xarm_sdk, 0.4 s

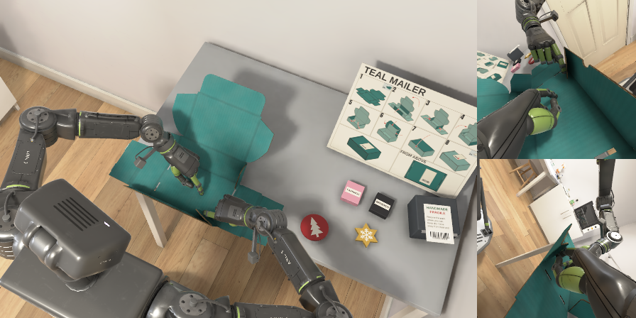R 397 -129 825, 36 24 -90, -24 96 16, 0, tips 33 78 94, 27 109 121, 6 40 64, -10 38 59, -22 38 55. L 442 36 809, -8 -1 -100, -1 100 -1, 0, tips 32 -78 95, 29 -110 121, 5 -40 64, -10 -37 59, -22 -37 55. Base. Camera -74 -373 2136, 44 20 -88, 43 -90 1
right.set_servo_cartesian([396.5, -129.2, 825.1, 169.7, 23.6, -170.3])
right.set_gripper_position(0)
right.move_thumb(33.0, 78.3, 94.3)
right.move_index(27.4, 109.2, 121.2)
right.move_middle(5.6, 40.4, 64.0)
right.move_ring(-9.6, 37.8, 59.1)
right.move_little(-21.6, 38.1, 54.7)
left.set_servo_cartesian([442.4, 36.3, 808.7, -179.2, -4.5, -179.4])
left.set_gripper_position(0)
left.move_thumb(32.3, -77.6, 94.6)
left.move_index(29.3, -109.7, 121.4)
left.move_middle(5.2, -39.8, 64.2)
left.move_ring(-9.8, -37.4, 58.5)
left.move_little(-22.1, -37.5, 55.0)
base.move(0.0, 0.0, 0.0)

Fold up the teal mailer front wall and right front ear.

right.set_servo_cartesian([387.9, -121.3, 822.4, 171.5, 23.8, -166.9])
right.move_thumb(33.1, 78.2, 94.4)
right.move_index(29.0, 110.9, 121.4)
right.move_middle(5.5, 40.3, 64.3)
right.move_ring(-9.5, 37.1, 59.8)
right.move_little(-21.4, 38.0, 54.7)
left.set_servo_cartesian([439.8, 40.8, 797.0, -182.3, -4.6, -179.5])
left.move_thumb(32.2, -77.7, 94.5)
left.move_index(26.4, -96.6, 125.4)
left.move_middle(5.2, -39.6, 64.9)
left.move_ring(-10.0, -37.3, 58.7)
left.move_little(-22.0, -37.5, 55.1)
